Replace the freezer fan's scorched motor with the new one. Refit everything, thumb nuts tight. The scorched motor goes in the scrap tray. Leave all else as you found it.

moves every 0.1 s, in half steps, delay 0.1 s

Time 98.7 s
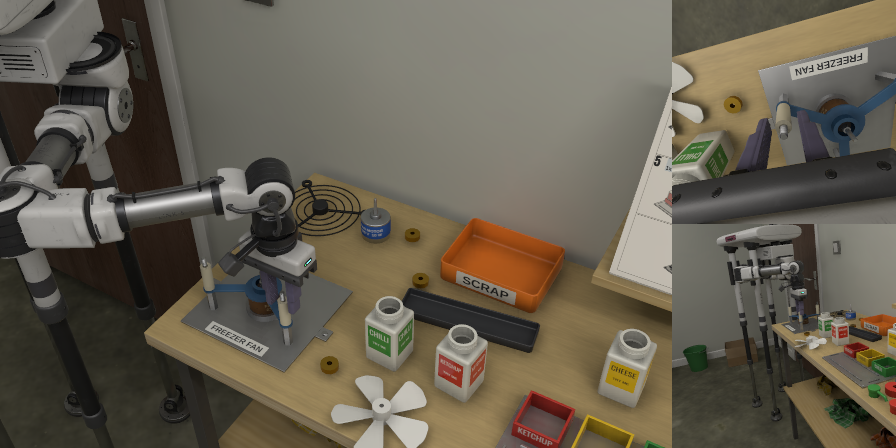C540 R467727471500600500415500553032e378671462

hold
hold
R500500500502500499494
hold
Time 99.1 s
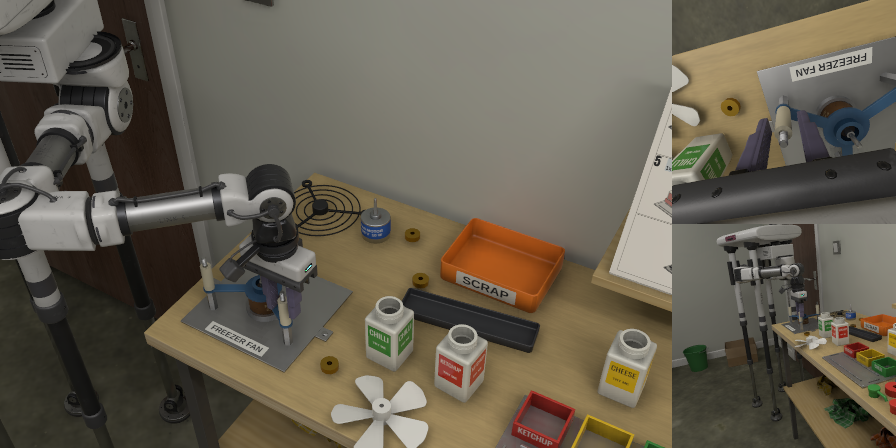C540 R467728471500600500415500553032e377672462

hold
hold
hold
R500500500500500500494
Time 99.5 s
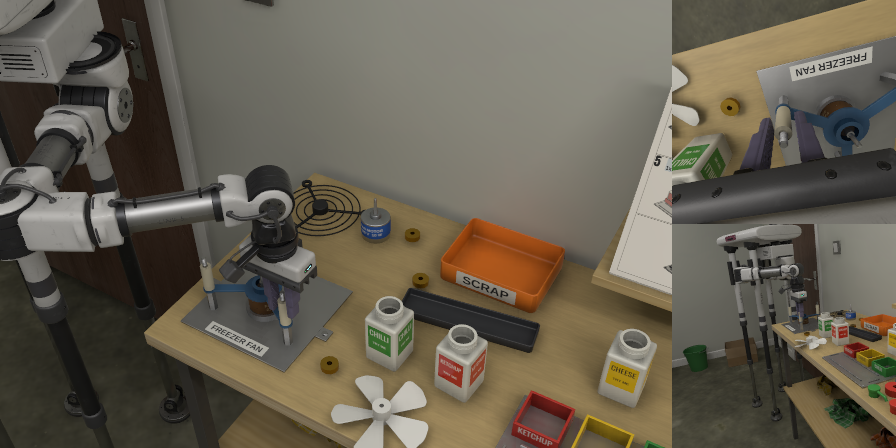C540 R467728471500600500415500553026e377672462

hold
R500500500500500500494
hold
hold
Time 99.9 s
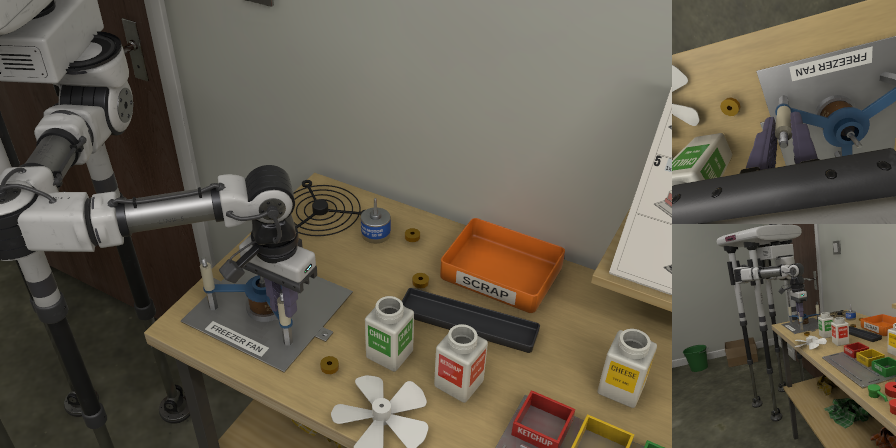C540 R467728471500600500415500553017e377672462

R500500500500500500494
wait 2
R500476500
R502450499
R500428500
R500420500e501454506
